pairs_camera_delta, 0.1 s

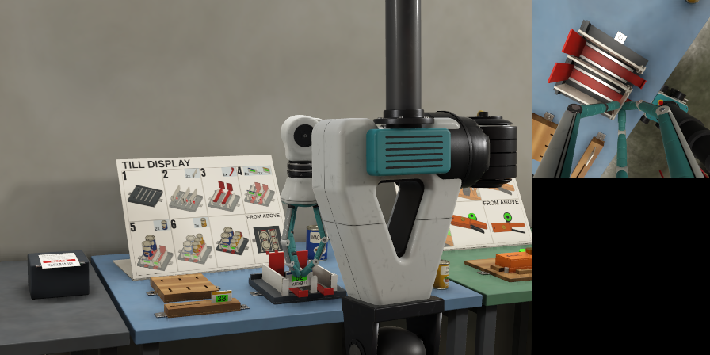R 70 198 1575, -1 99 13, 36 13 -92, 4, tips 0 -10 199, 6 5 199, -6 5 199. Base. Camera 1298, 2 -99 -14

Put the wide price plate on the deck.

position x=-35 y=-17 z=-18 grip=+9 thumb thumb_x=+0 thumb_y=-6 thumb_z=+0 index index_x=+7 index_y=+3 index_z=+0 middle middle_x=-6 middle_y=+2 middle_z=+0 | base forward=+0 left=+0 turn_left=+0.0
